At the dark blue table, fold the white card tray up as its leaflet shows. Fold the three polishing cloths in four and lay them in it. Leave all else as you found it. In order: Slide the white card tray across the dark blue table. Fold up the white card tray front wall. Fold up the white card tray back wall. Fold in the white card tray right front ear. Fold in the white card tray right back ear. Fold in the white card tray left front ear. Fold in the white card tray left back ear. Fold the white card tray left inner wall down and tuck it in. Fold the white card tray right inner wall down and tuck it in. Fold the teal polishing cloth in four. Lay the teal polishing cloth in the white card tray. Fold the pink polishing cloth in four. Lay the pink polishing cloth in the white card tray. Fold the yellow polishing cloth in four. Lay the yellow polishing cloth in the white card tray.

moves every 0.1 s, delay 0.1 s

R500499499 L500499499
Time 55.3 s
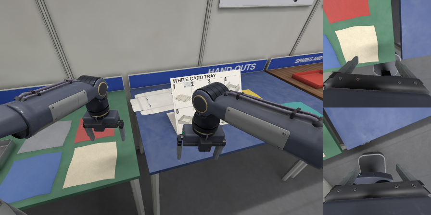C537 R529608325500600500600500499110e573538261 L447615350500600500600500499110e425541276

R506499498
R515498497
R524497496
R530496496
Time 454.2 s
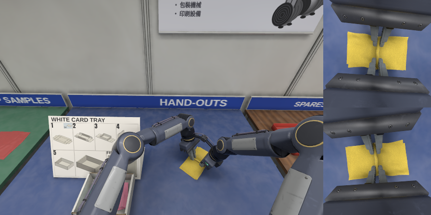C537 R551676360475594524569500572008e584560300 L542676369524594477431500427008e470605331

L500503499500500500500
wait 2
R499499498499500500500 L499500499
R499497498 L499497499
R499494499 L499494499
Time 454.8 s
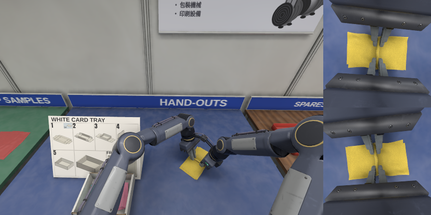C537 R551676360475594524570500572008e584560300 L542675369524594476431500428008e470605331

R499490498 L499491499
R499488498 L499488499
R499487499 L499486499
R499485500 L499485499
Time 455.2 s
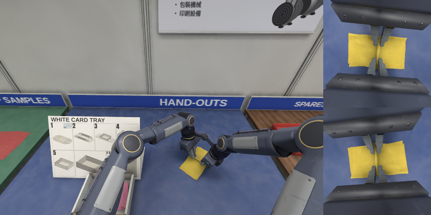C537 R551672359475594523570501572008e584558297 L542672369524594477431500428008e470603331

R499484499 L500484499
R499482499 L500482499
R499481500 L499481498
R499480500 L499480498
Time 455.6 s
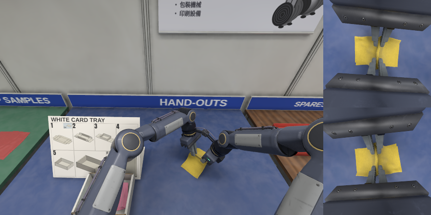C537 R551666359475594523570501572008e583555293 L542666369524594477431500428008e470600330

R499481499500499500500 L499480498
R498480498 L498480497
R497481496500498500500 L496481496500499499500
R495482495500497500500 L494482493500497499500
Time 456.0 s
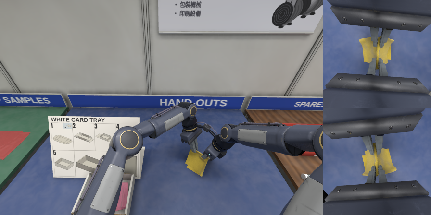C537 R551658359475594523569501572008e583551288 L542657368524594477431500428008e470595329

R494484494500497500500 L493484492500497500500
R494485493500497500500 L493485491500497500500
R494486492500497500500 L493487491500496500500
R494488493500497500500 L493488492500497500500
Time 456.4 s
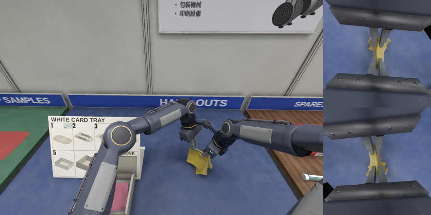C537 R549651357474594522566501575008e582549284 L539651365526594478434500425008e464589328

R495489494500497500500 L494489493500497500500
R496491495500497500500 L495491494
R496493495500498500500 L496492495500498500500
R497494496 L497494496
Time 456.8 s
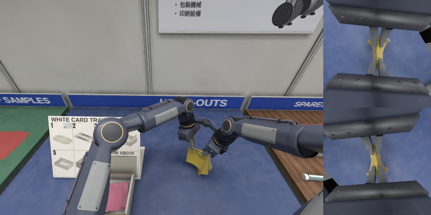C537 R547646355473594521563501578008e582547280 L537646363527594479438500422008e460584327

R497495497500499500500 L497495497
hold
hold
hold
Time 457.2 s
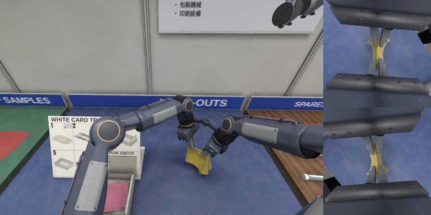C537 R546644354473594520561501579008e582546279 L536644362527594479438500421008e458582326

hold
hold
hold
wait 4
R500497499500499499500 L500497498500498500500
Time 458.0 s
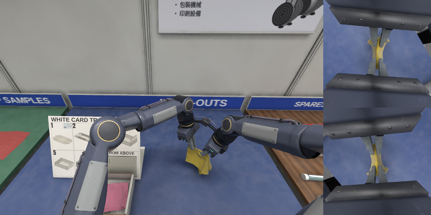C537 R546644354472594520561501579008e582546279 L536644362527594479438500421008e458583326

R501495499500497498500 L501495498499497499500
R501494499501497499500 L500494498499497499500
R500494499500496499500 L499494498500496499500
R500493499499496499500 L499494497500496499500
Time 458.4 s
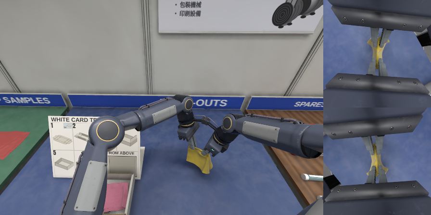C537 R547643354473594520559500581008e582546278 L537643361528594479442500419008e458582326

R500492499500495499500 L499493497500495499500
R501492499500495499500 L500493497499495499500
R501492498499495499500 L500492497499495499500
R500491499499495499500 L499492497499495499500
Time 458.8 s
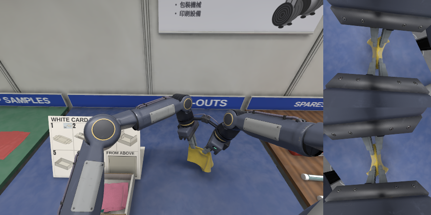C537 R548640354473595517553500585008e582546278 L537640361531593481448500415008e456579325

R500491499500494499500 L499491497500494499500
R501490499500494499500 L499491496500494499500e493496499
R501490498499494499500 L500491496499493499500
R501490498499493498500 L500492496499493498500
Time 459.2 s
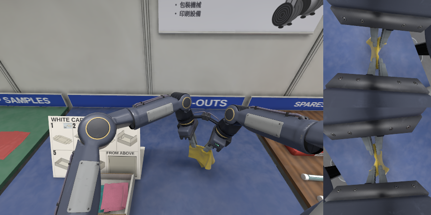C537 R548636354473595514545500589008e582546278 L537637359534593483455500411008e453577324

R501491499499493497500 L500492496499493497500
R501491499498493496500 L500492495499493496500
R501492498498492495500 L500494495498493495500
R502493498498492493500 L501495495498492493500
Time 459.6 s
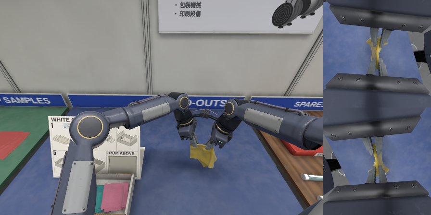C537 R549633354477597509535500594008e582546278 L538634358540590485465500406008e450575323

R502493498498492492500 L501496494498492493500
R501493498498492493500 L501496494498492493500
R502493498498492492500 L502496494498492492500
R502493497498492492500 L502496494498492491500
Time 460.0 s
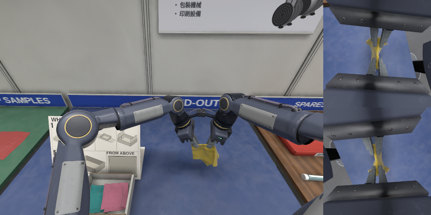C537 R550630353486599503523500597008e580546280 L538632356551585488477500403008e443573322

R502493497499491491500 L502496494499491491500
R502493498499491491500 L502496494499491492500
R502493498499491491500 L503496494499491491500
R502493498499491491500 L503496494499491491497
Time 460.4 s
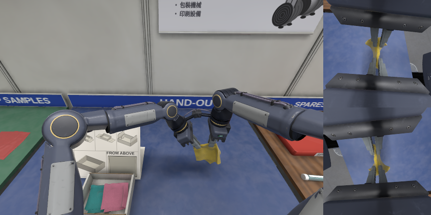C537 R551627353499600500510500599008e578546282 L540631354563578494490500400007e437571320

R502492497500491492500 L503496494500491491500
R502492497500491491500 L503496494500491491500
R502493497500491491500 L504496494500492491500
R501494498501492491500 L503497495501492491500
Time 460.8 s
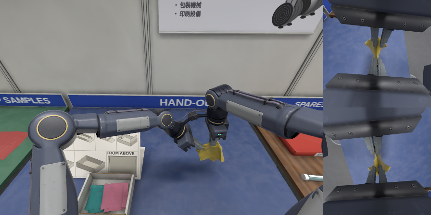C537 R552624352512599500497500600008e576545282 L541630352573569502503500400003e431569318

R501493498501492490500 L504498495501492490500
R501493498501493489500 L503498496501493490497
R501495498502494489500 L504498497502494489500
R501496498502495488500 L504500497502495488500
